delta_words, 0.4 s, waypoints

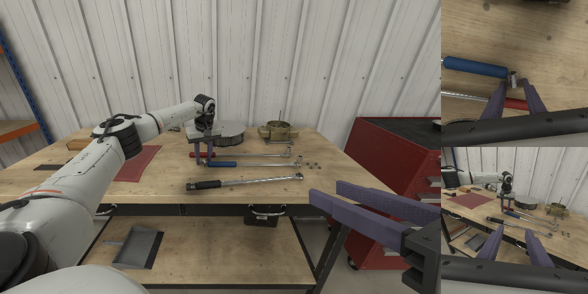R 179 199 225, -35 31 88, 93 1 37, 50. L -74 404 665, -7 98 19, -94 0 -35, 38. Camera 420, 0 45 89, 100 0 0

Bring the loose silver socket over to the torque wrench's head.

R right 0 L right 0 tipaway 0 close 38
